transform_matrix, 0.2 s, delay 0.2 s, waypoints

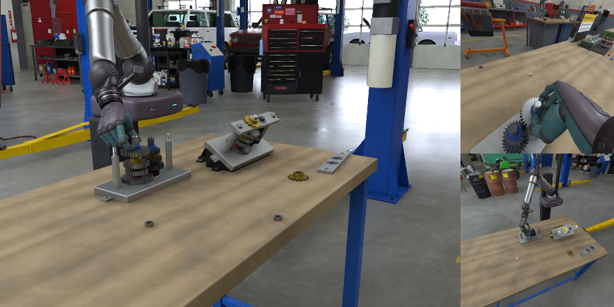R 516 -468 964, 43 23 -88, 49 -87 1, 12, tips 18 28 107, 18 64 109, 6 45 63, -10 43 56, -22 42 51. Base. Camera 1330 -1233 1256, -55 79 -27, 82 57 0
matrix: 0.763 0.486 0.427 0.516 0.429 -0.874 0.227 -0.468 0.483 0.010 -0.875 0.964; gripper: 0.012; thumb: 0.018 0.028 0.107; index: 0.018 0.064 0.109; middle: 0.006 0.045 0.063; ring: -0.010 0.043 0.056; little: -0.022 0.042 0.051
base: 0.000 0.000 0.000

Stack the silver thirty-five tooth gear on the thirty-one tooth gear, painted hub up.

matrix: 0.764 0.484 0.427 0.516 0.428 -0.875 0.225 -0.469 0.483 0.011 -0.876 0.951; gripper: 0.000; thumb: 0.019 0.046 0.097; index: 0.022 0.045 0.098; middle: 0.006 0.044 0.063; little: -0.021 0.041 0.051
